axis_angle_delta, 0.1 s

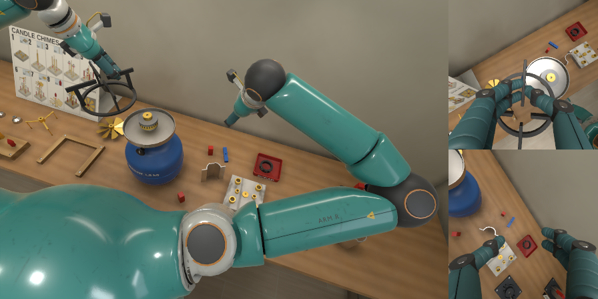R 434 -278 1078, 55 4 -83, 64 -65 40, 60, tips 0 -39 145, 12 38 146, -12 38 146. L 471 83 1115, 32 -27 -91, -71 -70 -5, 0, tips 0 8 145, 12 -7 146, -12 -7 146. Camera -40 -218 1502, 62 -4 -79, 9 -99 11

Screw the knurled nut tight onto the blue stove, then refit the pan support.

right position: 0.0 -3.1 0.1; rotation: 0.17 -0.83 -0.54 4.6; gripper: 6.0; thumb: 0.0 0.0 0.0; index: 0.0 0.0 0.0; middle: 0.0 0.0 0.0
left position: -0.4 -4.3 -0.3; rotation: 0.17 0.05 -0.98 4.1; thumb: 0.0 -3.3 -2.3; index: 0.0 2.8 -1.7; middle: 0.0 3.1 -2.1
